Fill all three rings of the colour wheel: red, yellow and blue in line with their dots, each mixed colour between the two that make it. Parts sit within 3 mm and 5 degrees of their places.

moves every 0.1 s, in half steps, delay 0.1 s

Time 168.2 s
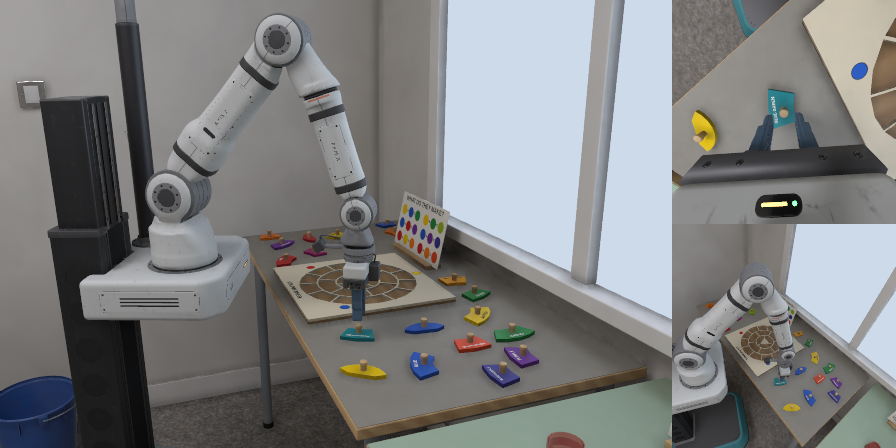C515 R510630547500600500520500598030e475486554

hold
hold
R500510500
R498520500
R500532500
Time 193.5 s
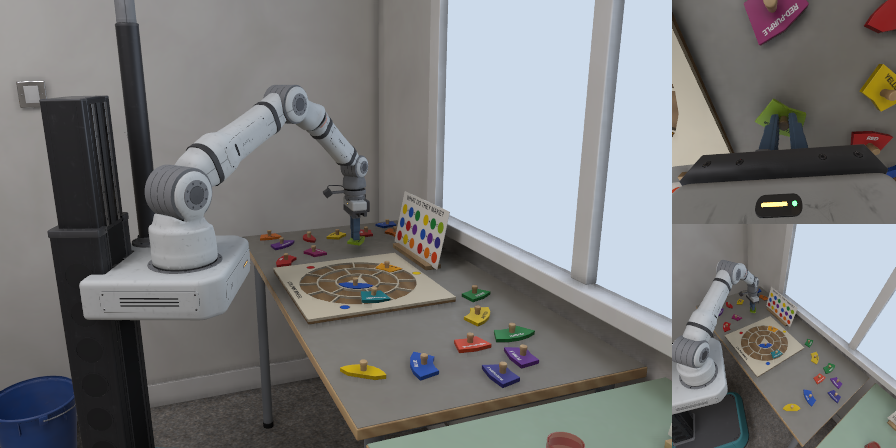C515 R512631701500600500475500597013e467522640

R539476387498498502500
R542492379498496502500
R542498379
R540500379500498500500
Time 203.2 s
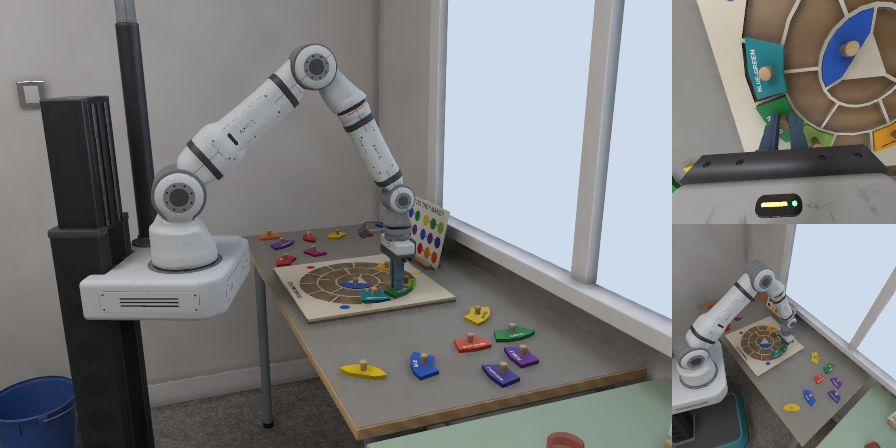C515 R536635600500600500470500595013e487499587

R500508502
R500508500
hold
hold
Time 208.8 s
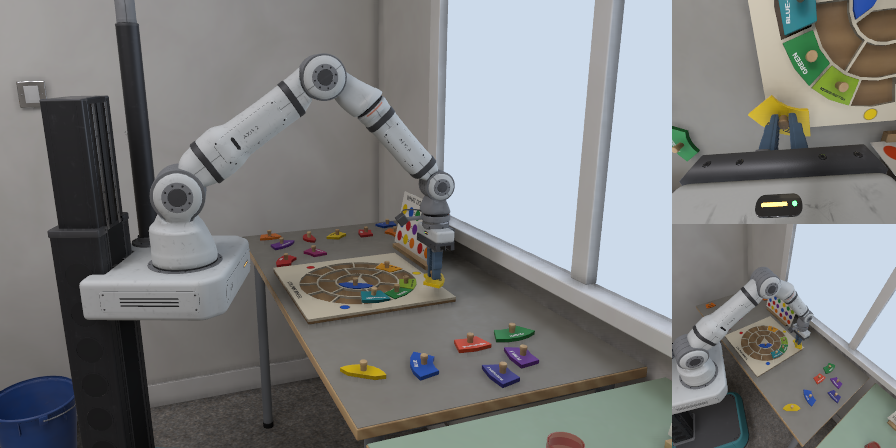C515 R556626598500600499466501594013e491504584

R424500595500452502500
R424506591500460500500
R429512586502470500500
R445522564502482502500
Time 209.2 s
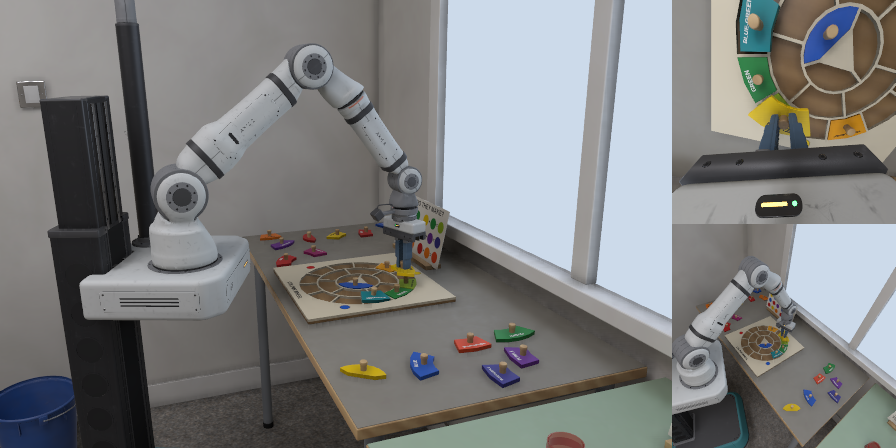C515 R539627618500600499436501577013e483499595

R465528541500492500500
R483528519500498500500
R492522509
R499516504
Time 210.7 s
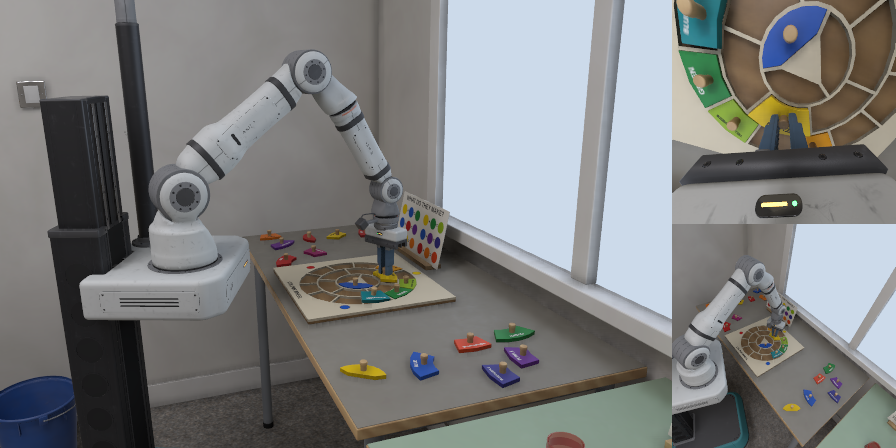C515 R530636628500600500430500571013e483502603

R500508500
R500506500
hold
hold
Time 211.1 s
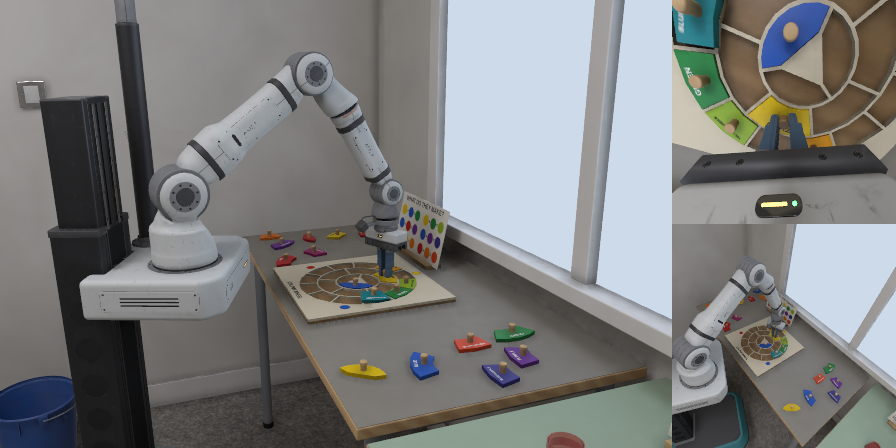C515 R531637628500600500430500571013e483503603

R500500500
hold
R500500500500500500517
hold
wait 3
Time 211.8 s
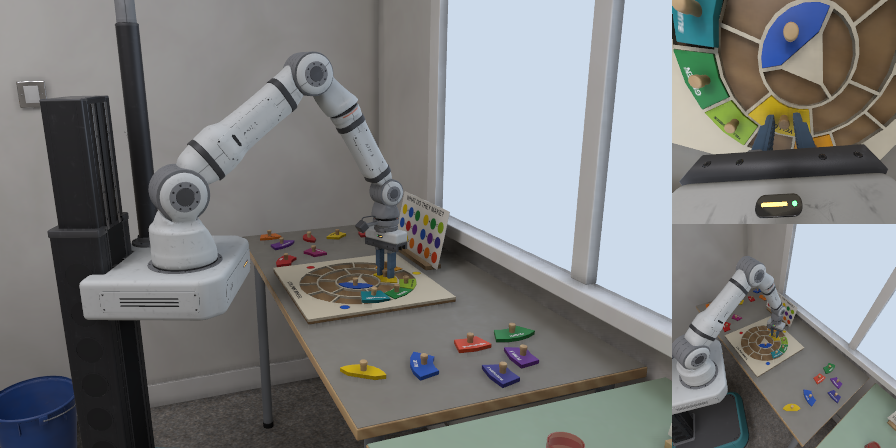C515 R531637628500600500430500571029e483503603

hold
hold
hold
R497484504
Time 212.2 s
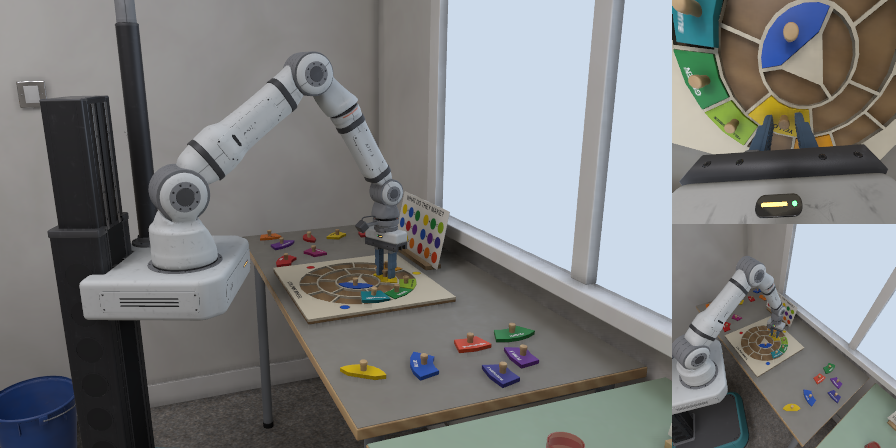C515 R531637628500600500430500571030e483503603

R490466511
R470458538500502500500
R449464567500504500500
R431480590500510500500
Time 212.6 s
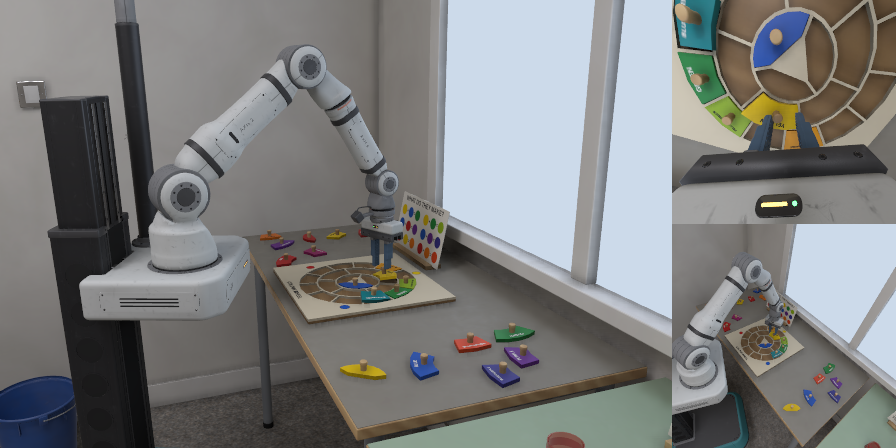C515 R526628635501600499431501572033e477497605

R415502608502516502500
R417510608502520502500
R420502602502522502500
R418498602502522500500
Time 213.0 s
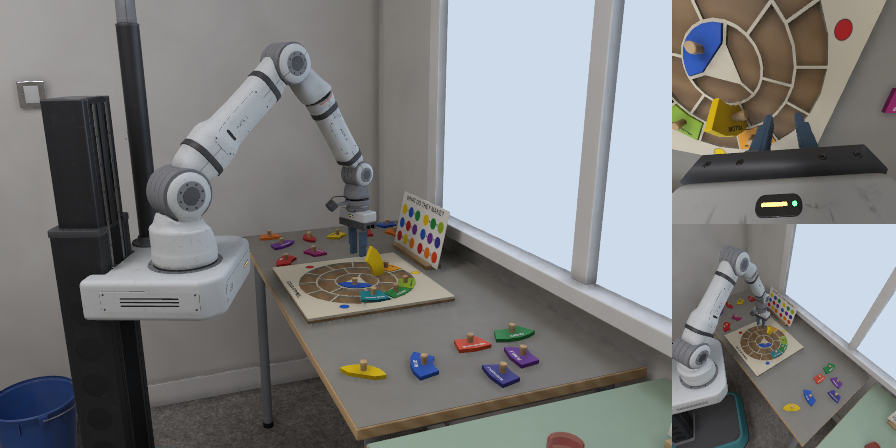C515 R510629654500600499440501580030e470497615

R420500604502522500500
R420500602502524500500
R423500601500522500500
R426502593500518500500
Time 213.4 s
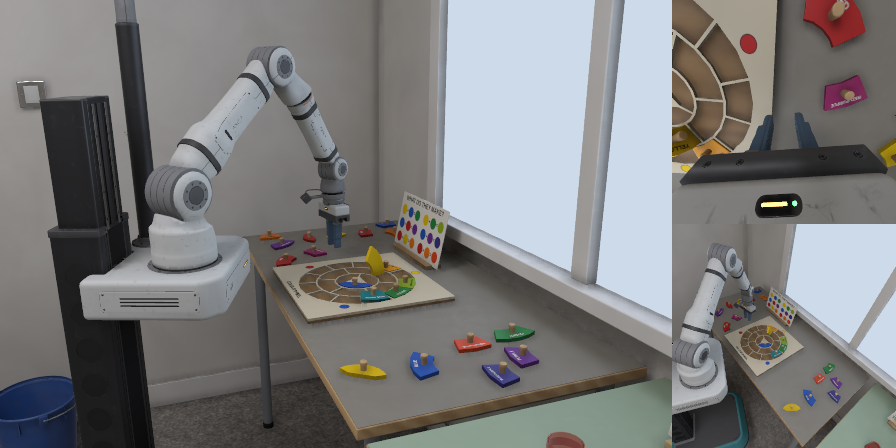C515 R491629678500600499456501590030e457500630

R436502583502514500500
R454502559
R469504540
R482506523500500500500
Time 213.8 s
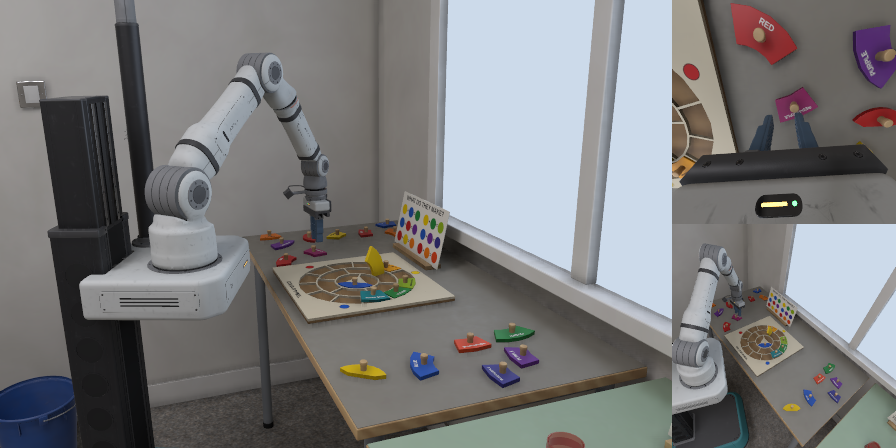C515 R481629691500600500461500592030e452502636

R490506514
hold
hold
hold
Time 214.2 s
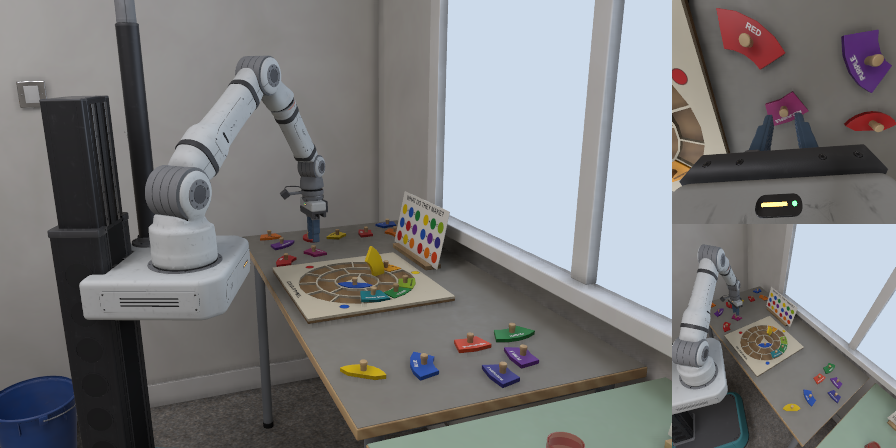C515 R479630694500600500462500592030e450504638

hold
R500510500
R498520500
R498532500
R498534500
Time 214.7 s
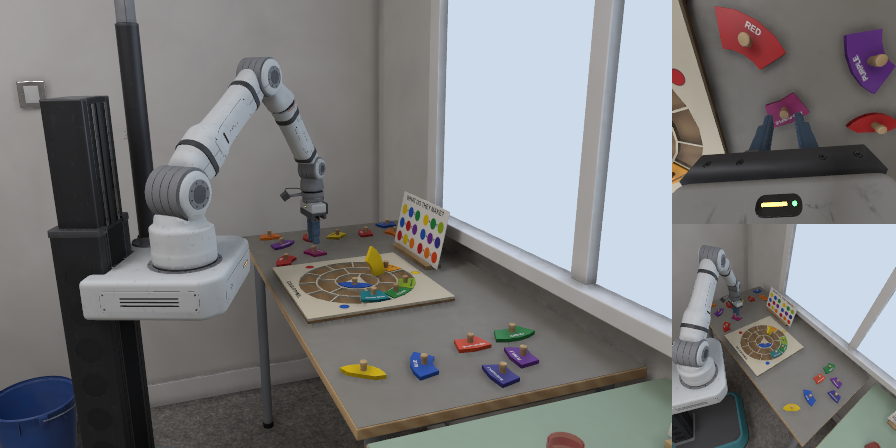C515 R479632694500600500462500592030e450505639

R498530498
R500520500
hold
R500502500
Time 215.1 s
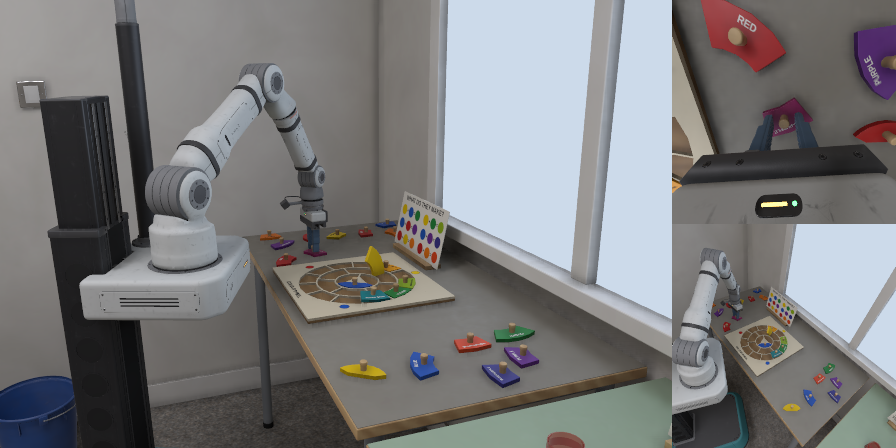C515 R478638694500600500461500592030e452509641

R500500500500500500470
hold
hold
hold
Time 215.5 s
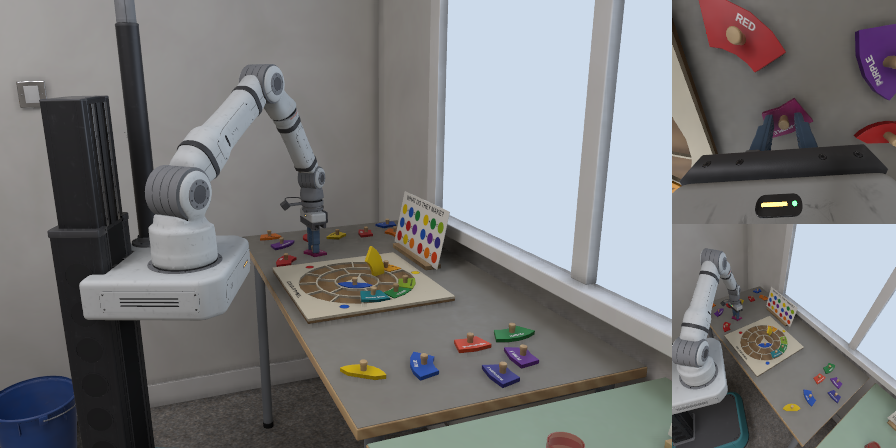C515 R478639694500600500461500592025e452509641

hold
hold
hold
hold
R500480498
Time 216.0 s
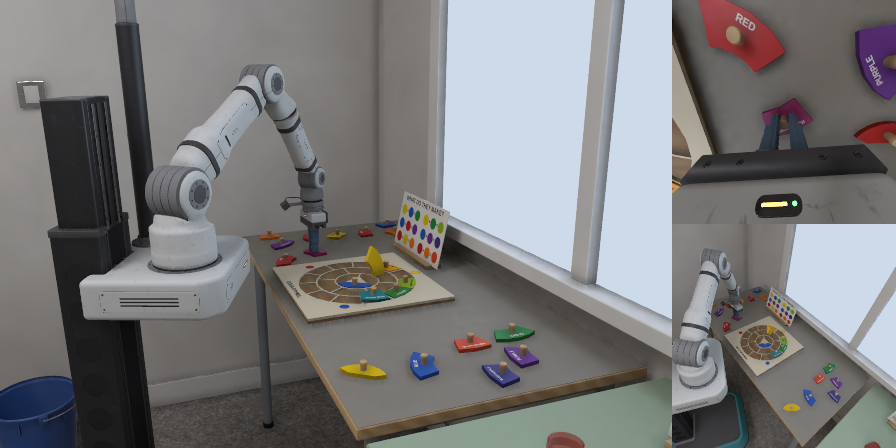C515 R478639694500600500461500592013e452509641

R499462494
R500450478
R500450462500496500500
R501460447500480502500
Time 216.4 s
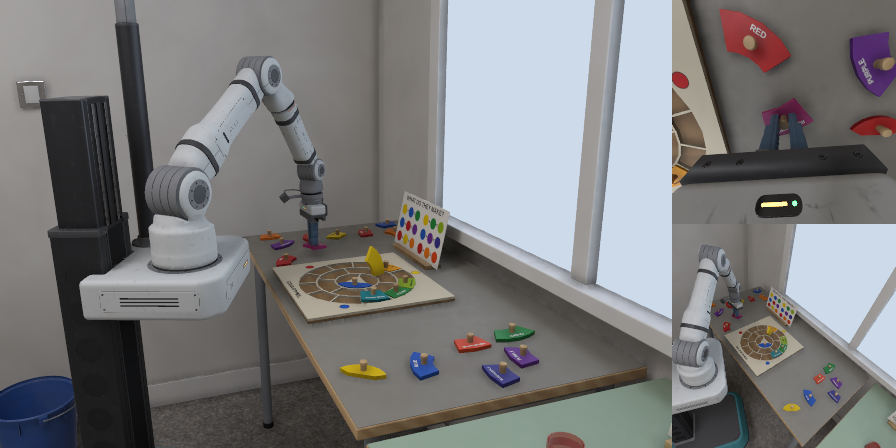C515 R478631691500600500461500592012e450504638

R500474437500462502500
R501486431500442500500
R501492429500426500500
R499496429500416500500
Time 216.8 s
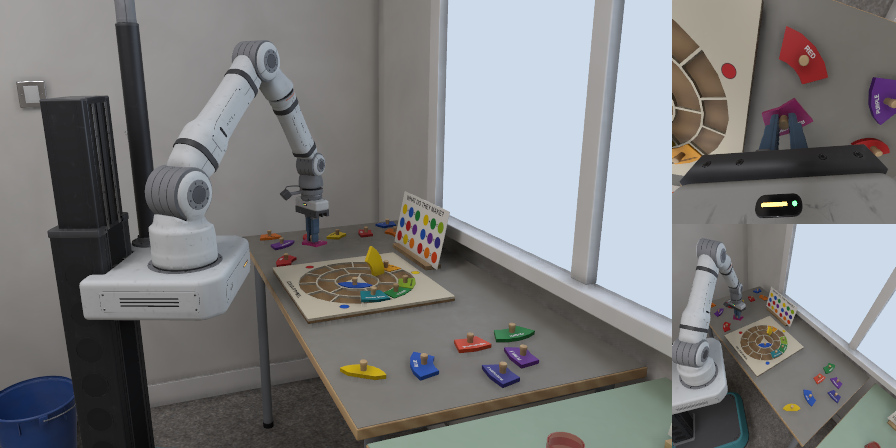C515 R479626677500600500433500575012e450495629

R499500429500410502500
R499500429500410502500
R501498429500410500500
R501498429500410500500
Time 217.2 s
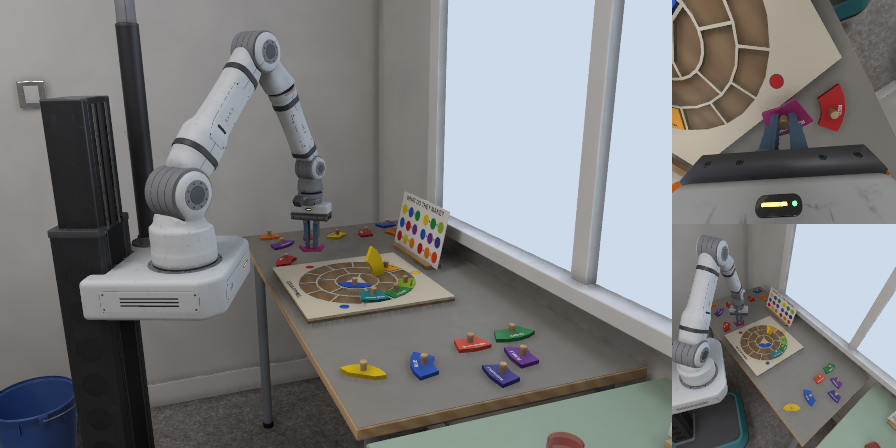C515 R479626662499600501402499520012e451490622

R499498429498410500500
R499500429498410500500
R501500431500410500500
R501502429500414500500
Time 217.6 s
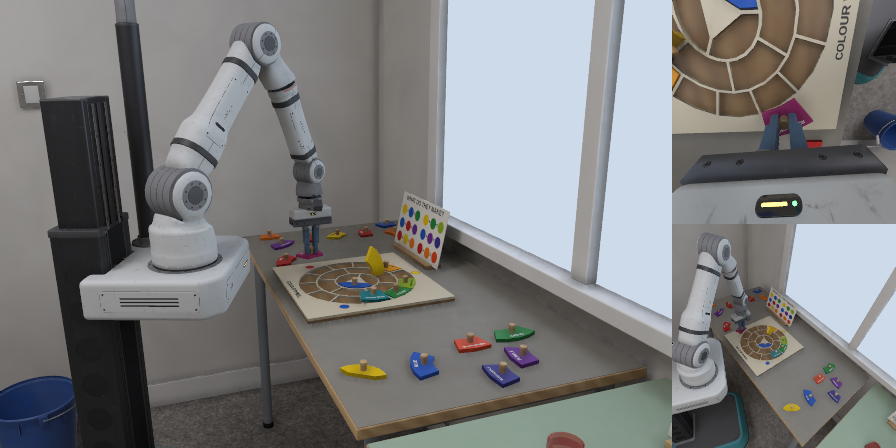C515 R479626647500600500411500455012e452486615

R499506429500422500500
R499512435500442500500
R499518445500462500500
R500522464500482500500
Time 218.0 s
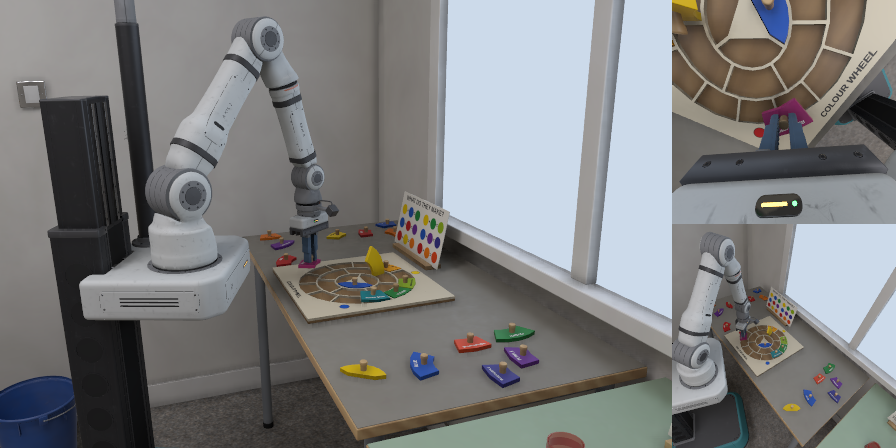C515 R479628633500600500443500418012e455483609

R501522482
R501518494
R500510500500500500500
R500504500
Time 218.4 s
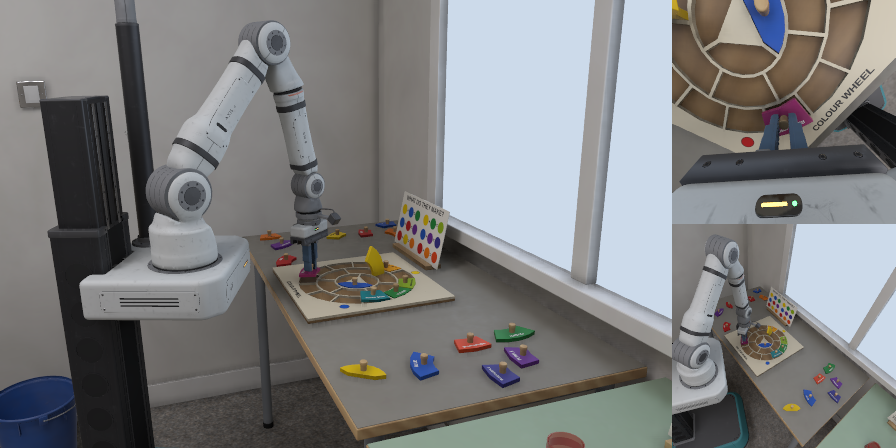C515 R479632629500600500447500415012e458485609

hold
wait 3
R498506500
R498512500
R498514500
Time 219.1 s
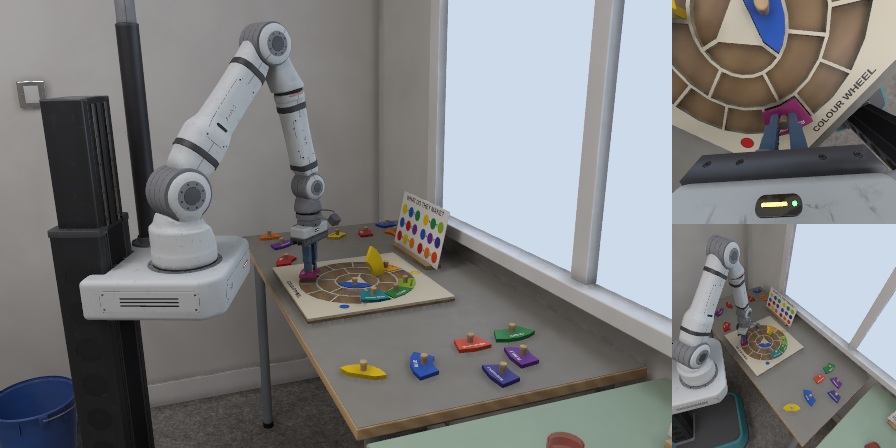C515 R479633629500600500447500415012e459486610

R500510500
R500508500
R500508500
R500508500
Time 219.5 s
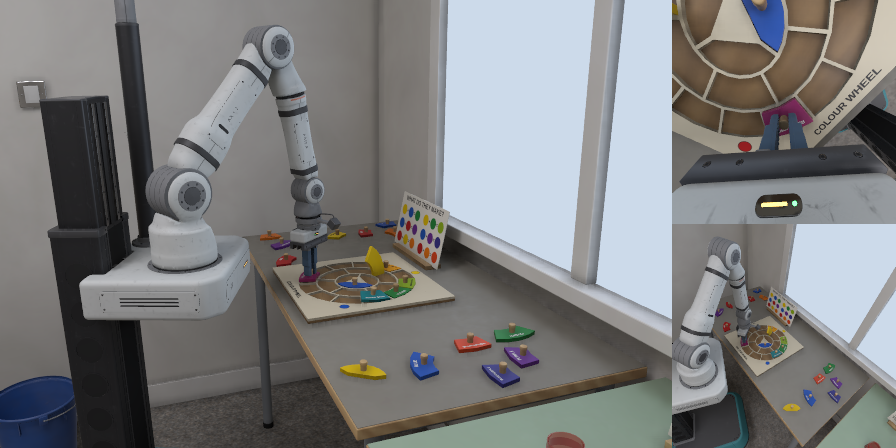C515 R479635629500600500447500415012e461488611

R500508500
hold
hold
hold
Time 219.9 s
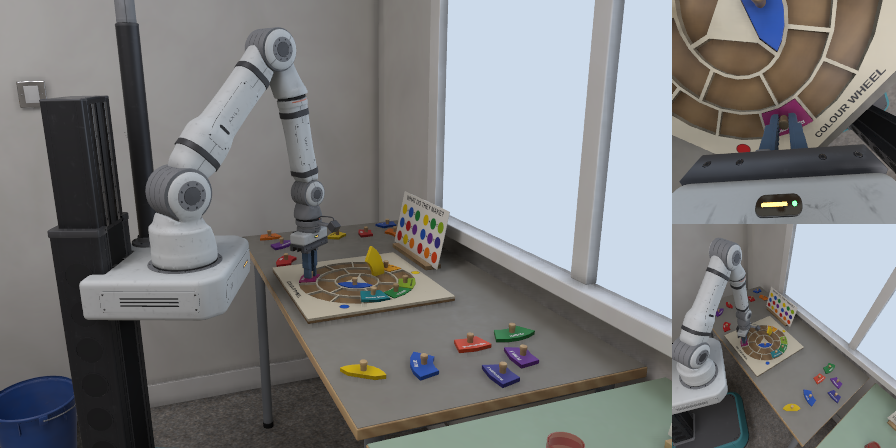C515 R479637629500600500447500415012e462489612

R500500500500500500517
hold
hold
hold
hold
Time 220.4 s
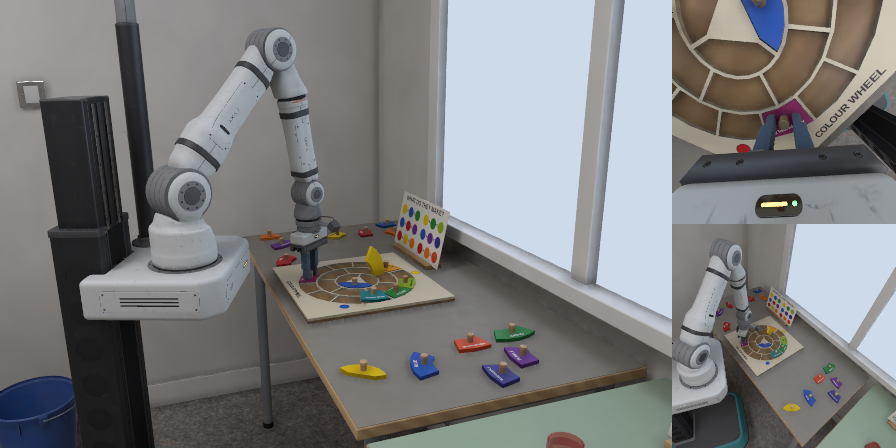C515 R479637629500600500447500415028e462489612

hold
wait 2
R497482504
R496466510
R487462528500506500500
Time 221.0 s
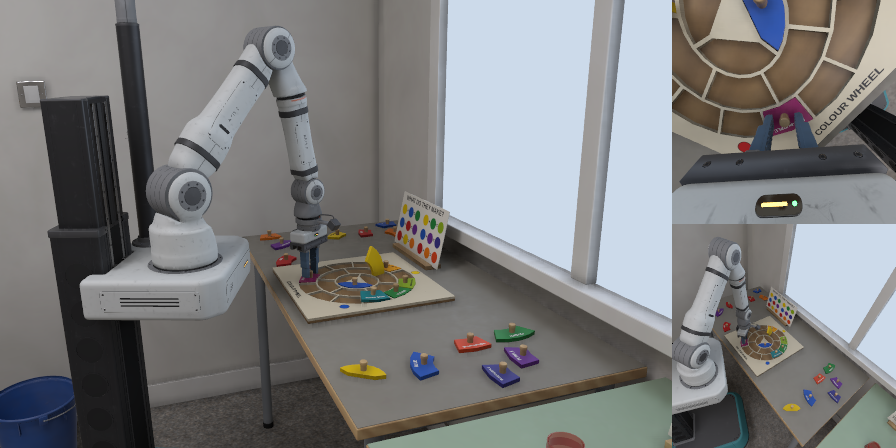C515 R479635630500600500447500415029e461488611

R480470547500518500500
R474480559498538500500
R472488560498556500500
R471494564500572500500
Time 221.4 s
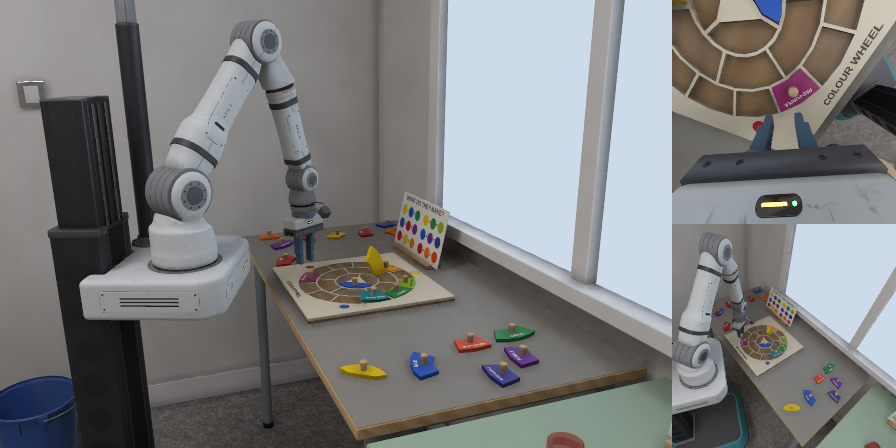C515 R474629639500600500431500427029e453485612

R471498564500582500500
R474500563500586500500
R474502563500586500500
R471502564500584500500
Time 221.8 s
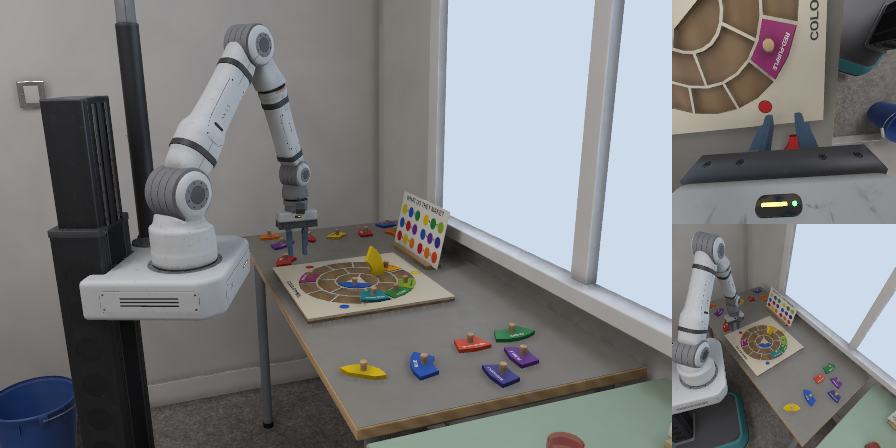C515 R468629655500600499401500486029e447487621

R471500564500580498500
R472500562502566498500
R474502561502550500500
R477504551500530500500
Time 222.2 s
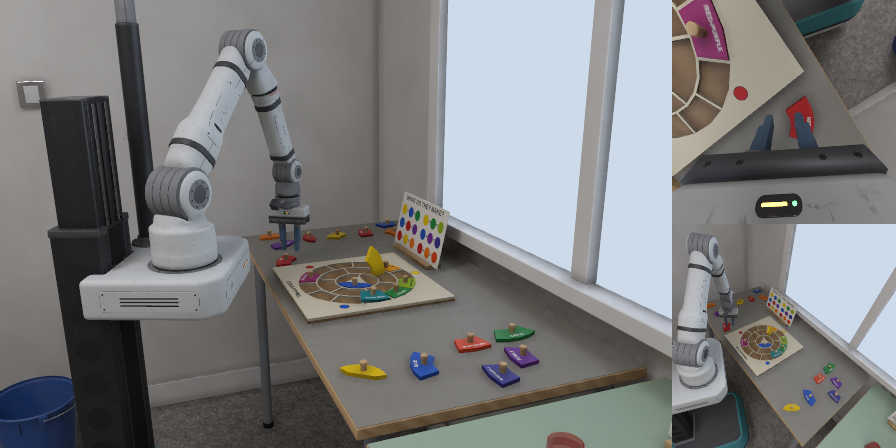C515 R462629666501600500405501530029e443489626

R483506540500514500500
R488506526
R493504515
R497504506
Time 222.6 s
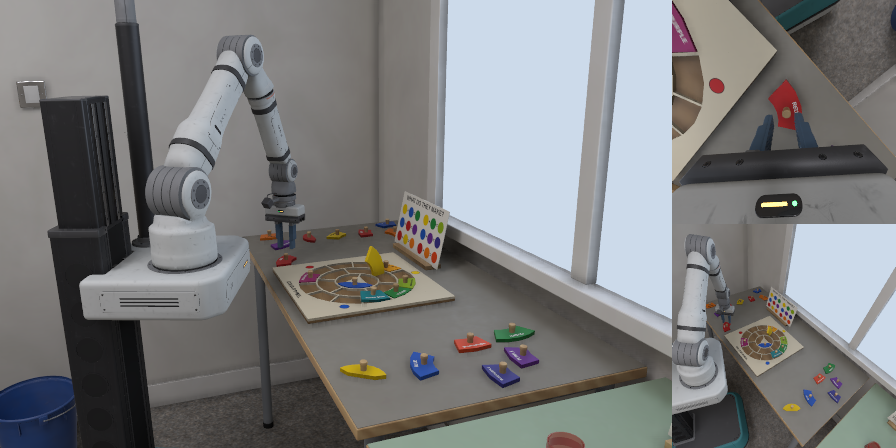C515 R459630674500600500408500540029e441492630

R500502502
hold
hold
R500510500
R498520500
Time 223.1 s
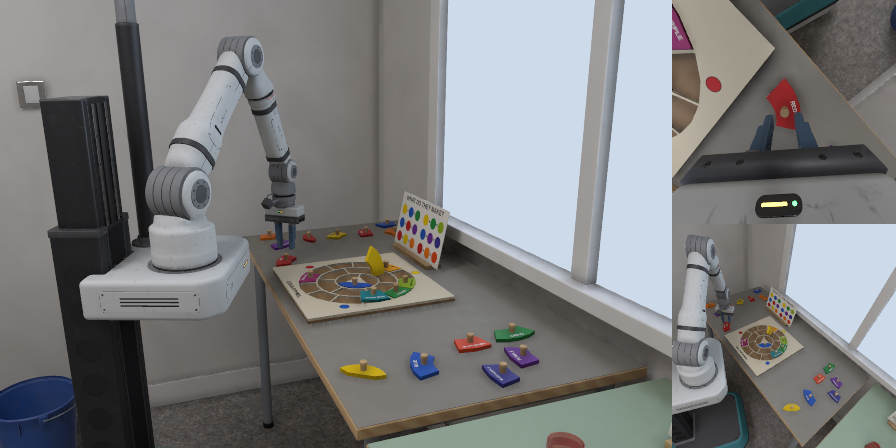C515 R459630675500600500408500539029e440492631

R498532502
R498536502
R500532500
R500520500
